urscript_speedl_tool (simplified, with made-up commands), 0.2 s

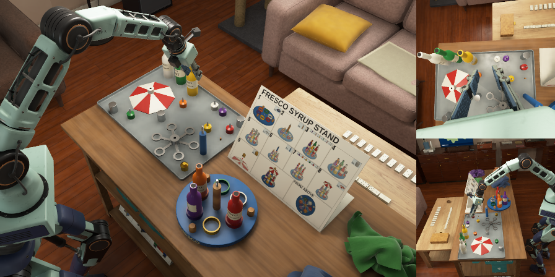R -65 969 1147, 23 91 35, 84 1 -55, 39. Base. Camera 1184, -1 76 65, 100 1 0

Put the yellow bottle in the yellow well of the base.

speedl(in_tool([0.130, -0.174, 0.083, -0.06, -0.01, 0.06]), a=5)
rq_move(184)
set_base([0.000, 0.000, 0.00])
